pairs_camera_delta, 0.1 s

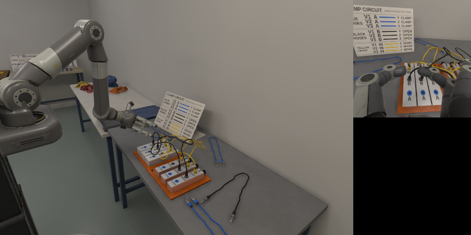R -183 37 1235, 78 24 58, 49 33 -80, 25, tips 0 -25 158, 30 125 157, 0 23 160, -30 124 157. Base. Camera 1619, 3 -91 -41

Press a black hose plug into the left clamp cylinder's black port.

position x=+16 y=-34 z=-17 rotation rx=-1.7 ry=-1.8 rz=+5.1 grip=+1 thumb thumb_x=+0 thumb_y=+0 thumb_z=+0 index index_x=+0 index_y=+0 index_z=-1 middle middle_x=+0 middle_y=+0 middle_z=+0 ring ring_x=+0 ring_y=+0 ring_z=+0
